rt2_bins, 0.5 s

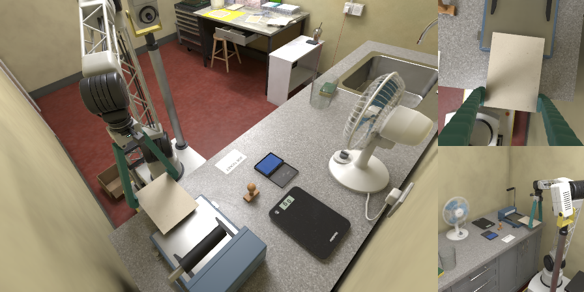R 417 -182 69, 0 0 -100, 0 -100 0, 147. Camera 996 -294 781, -56 42 -72, 68 73 -9

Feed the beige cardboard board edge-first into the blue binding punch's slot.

0 163 130 114 128 128 128 62
